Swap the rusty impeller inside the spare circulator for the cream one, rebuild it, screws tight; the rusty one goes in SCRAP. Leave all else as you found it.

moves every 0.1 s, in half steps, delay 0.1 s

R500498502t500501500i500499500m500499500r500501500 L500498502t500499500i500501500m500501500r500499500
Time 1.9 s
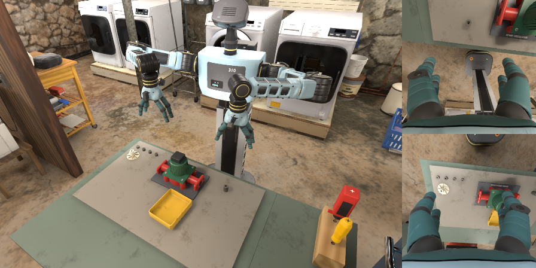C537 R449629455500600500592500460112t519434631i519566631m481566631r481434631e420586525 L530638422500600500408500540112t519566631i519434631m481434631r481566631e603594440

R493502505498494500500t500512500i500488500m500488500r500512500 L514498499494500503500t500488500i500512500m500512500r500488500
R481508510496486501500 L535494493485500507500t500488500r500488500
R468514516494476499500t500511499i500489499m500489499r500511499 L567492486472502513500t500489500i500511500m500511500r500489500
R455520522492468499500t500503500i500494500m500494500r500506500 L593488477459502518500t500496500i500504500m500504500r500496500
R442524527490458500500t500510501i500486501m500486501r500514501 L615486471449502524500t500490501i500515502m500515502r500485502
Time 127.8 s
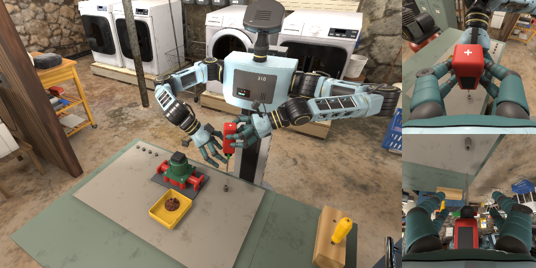C537 R516640403569571487519500598081t519451631i519548631m481548631r481452631e458612484 L523619401411545506506500600035t518524630i519473631m481473631r481524631e647595417

R511500528500502498500
R503500528
R502500522t500501500r500504500
Rr500507501
R501498508r500505500
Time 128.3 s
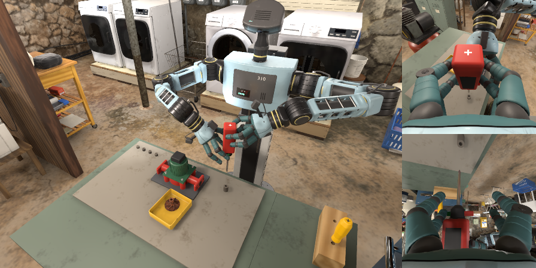C537 R519640408570570485520500598080t519452631i519548631m481548631r481449631e455612487 L523619402411545506507500600035t518524630i519473631m481474631r481524631e647595417

hold
Rr500506501
Rr500507501
hold
R499498494r500508501
R498498476
R482498471r500508501
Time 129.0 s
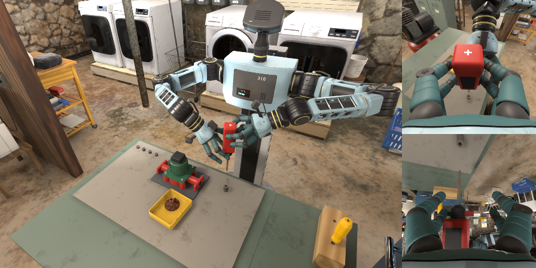C537 R519640407570570486520500598080t519452631i519548631m481548631r481451631e455612487 L523619402411545506507500600035t518524630i519473631m481473631r481524631e647595417

R454498482r500505500
R446498496r500498500
R458498504r500496500
R479498506r500495500 Le495516495
R463500511e492496510 L486498513500492500500
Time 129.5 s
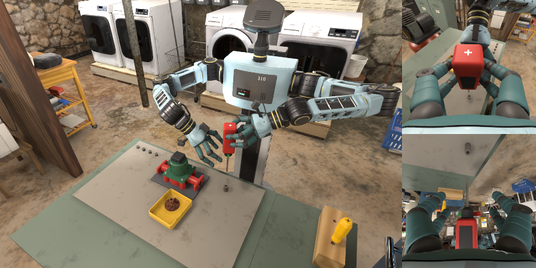C537 R511640404570570486520500598080t519452631i519548631m481548631r481454632e456612486 L523618401411545506506500600035t518524630i519473631m481473631r481524631e647595417

R428500517e482492524 L468500526500480500500
R400500533503508506500e469490542 L450500540500470500500e456426502
R395502546506518509500 L440502552500466500500e442416503
R399502557511528514500 L436502559500464500500e428438495
R400504567516536519500 L430502564500460500500e409472482
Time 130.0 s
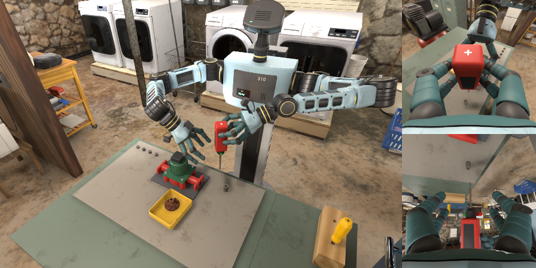C537 R493640410565574482528498596080t519452631i519548631m481548631r481452632e450610496 L513620408412546488487500599035t518524630i519473631m481473631r481524631e638584416

R398504576518544523500 L424500563498454502500e385492474
R395506582521548527500 L420496563499450504500e362494481
R392508585521550527500 L418496564499450506500e346490494
R390508587521550527500 L420502562499452506500i499546472m499546472r499456473e343488509
R390506587523550526500 L427512554499458504500i499546472m499546472r499456473
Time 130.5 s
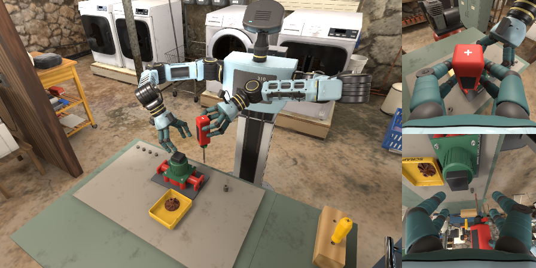C537 R472642424546585475556494582080t519452631i519548631m481548631r481452632e443607512 L499621418420546463458501591035t518524630i519473631m481473631r481524631e618582413

R392506585523550526500 L444528537499470504500i499546472m499546472r499456473
R395506582523550526500 L460538517i499546472m499546472r499456473
R400506577521548527500 L481536506i499546472m499546472r499456473
R409506572521544525500 L494524499i499546472m499546472r499456473
R426504560518536521500 L502512502500500500500i499546472m499546472r499456473
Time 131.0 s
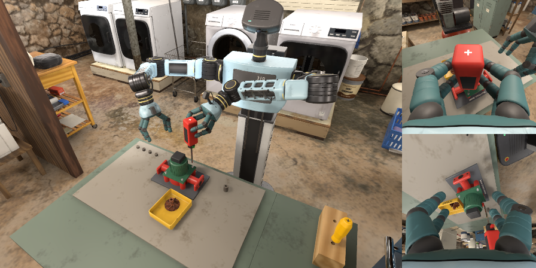C537 R447644443519595477584497554080t519452631i519548631m481548631r481452632e442605531 L488627423426544450444500583035t518524630i519473631m481473631r481524631e595584416

R444504547513528516500 Li499546472m499546472r499456473
R465502529 Li499546472m499546472r499456473
R484500513505508505500 Lt501469486i499546472m499546472r499456473
Li499546472m499546472r499456473
Li499546472m499546473r499456473
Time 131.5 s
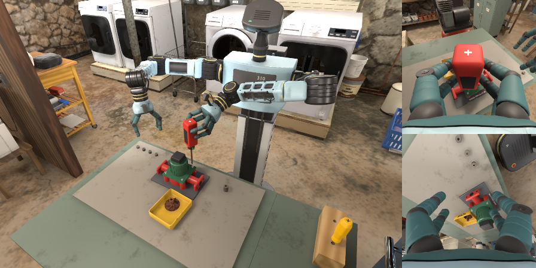C537 R439645449510598481590499543080t519452631i519548631m481548631r481452632e442605535 L488628423426545450444500583035t519524630i519473631m481474631r481524631e595584416

Li499546472m499546473r499456473
Li499547472m499546472r499456473
Li499547472m499546472r499456473
Li499547472m499546472r499456473
Li499546472m499546473r499456473
R504498501 Li499546472m499546473r499456473
R506498499 L506498499i499547472m499546472r499456473
L508498499i499547472m499546472r499456473
R506498499 Li499547472m499546473r499456473
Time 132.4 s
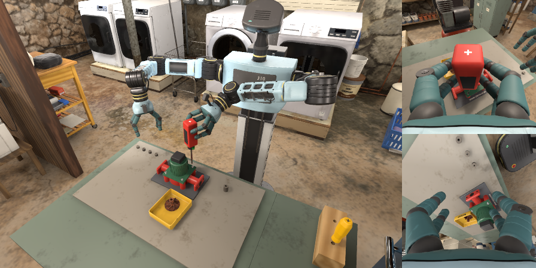C537 R439645449509598481590500543080t519452631i519548631m481548631r481452632e442605534 L488628423426545450444500583035t519524630i519473631m481474631r481524631e595584416

Li499546472m499546473r499456473
hold
hold
L504502501
L504510501
L504514501
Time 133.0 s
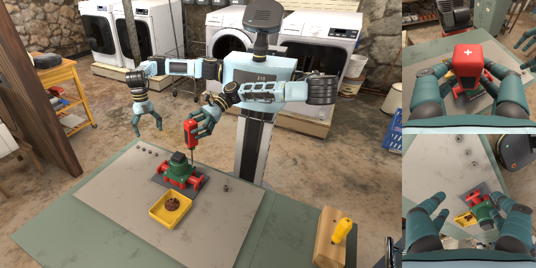C537 R439645449509598481590500543080t519452631i519548631m481548631r481452632e442605534 L489628423426545450444500583035t519524630i519473631m481474631r481524631e595584416

L504514501
L504514501
L504514501
L504512501
L504514501
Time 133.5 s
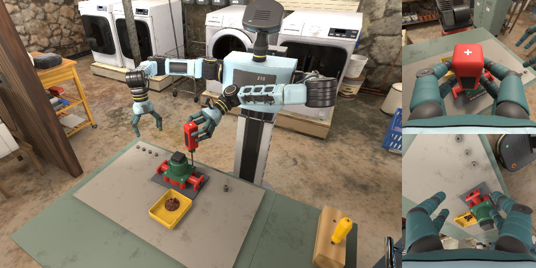C537 R439645449509598481590500543080t519452631i519548631m481548631r481452632e442605534 L489631423426544450444500583035t519524630i519473631m481474631r481524631e595586415

hold
L502514500
hold
hold
hold
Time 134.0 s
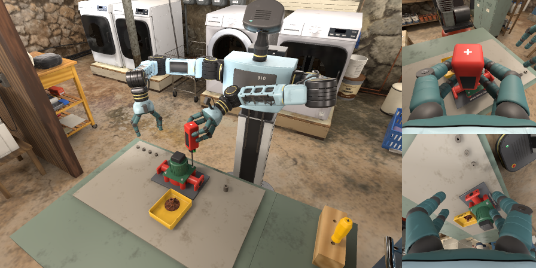C537 R440645449509598481590500543080t519452631i519548631m481548631r481452632e442605534 L489632423426544449444500583035t520524630i519473631m481474631r481524631e595587415

hold
hold
hold
hold
L500514500
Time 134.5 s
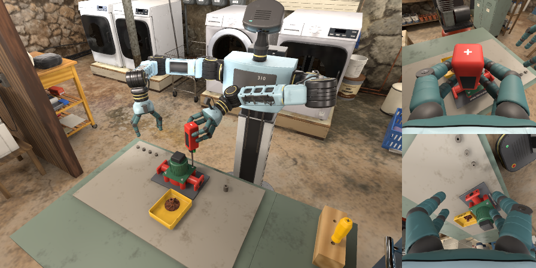C537 R440645449509598481590500543080t519452631i519548631m481548631r481452632e442605534 L489632423426544449444500583035t520524630i519473631m481474631r481524631e595587415

hold
hold
hold
hold
hold
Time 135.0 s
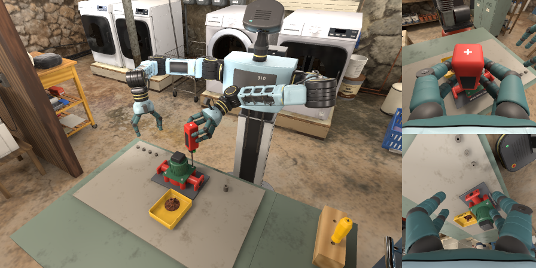C537 R440645449509598481590500543080t519452631i519548631m481548631r481452632e442605534 L489632423426544449444501583035t520524630i519473631m481474631r481524631e594587415

hold
L502512500
hold
L502512500
hold
